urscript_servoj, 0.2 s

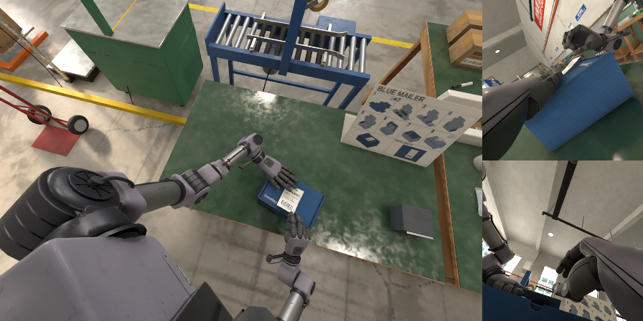R joints -11 2 70 147 -70 -136, 383 -48 946, 72 68 -14, 21 -1 98, 18, tips 15 28 125, 22 61 126, 5 61 125, -11 40 66, -27 38 59. L joints 18 4 61 70 -79 -95, 467 100 842, 4 -46 -89, -17 87 -46, 29, tips 54 -105 74, 30 -144 96, 5 -154 102, -20 -145 96, -44 -122 86. Torso joints 609. Base. Camera 198 41 1696, 25 27 -93, 73 -68 0
servoj([-0.1956, 0.0403, 1.2155, 2.5628, -1.2276, -2.3700]) # right
rq_move(207) # right
set_thumb([0.015, 0.028, 0.125]) # right
set_index([0.022, 0.061, 0.126]) # right
set_middle([0.005, 0.061, 0.125]) # right
set_ring([-0.011, 0.040, 0.066]) # right
set_little([-0.027, 0.038, 0.059]) # right
servoj([0.3084, 0.0666, 1.0587, 1.2139, -1.3857, -1.6571]) # left
rq_move(177) # left
set_thumb([0.054, -0.105, 0.074]) # left
set_index([0.030, -0.144, 0.096]) # left
set_middle([0.005, -0.154, 0.102]) # left
set_ring([-0.020, -0.145, 0.096]) # left
set_little([-0.044, -0.122, 0.086]) # left
set_torso([0.609])
set_base([0.000, 0.000, 0.0000])

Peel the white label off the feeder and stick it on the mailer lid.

servoj([-0.3035, 0.1530, 1.3987, 2.6055, -1.0961, -2.2613]) # right
rq_move(218) # right
set_thumb([0.015, 0.032, 0.124]) # right
set_middle([0.005, 0.061, 0.126]) # right
servoj([0.3054, 0.0633, 1.0585, 1.1909, -1.3785, -1.6448]) # left
rq_move(183) # left
set_thumb([0.056, -0.104, 0.075]) # left
set_index([0.031, -0.143, 0.097]) # left
set_middle([0.005, -0.150, 0.105]) # left
set_ring([-0.019, -0.139, 0.103]) # left
set_base([0.000, 0.000, 0.0001])
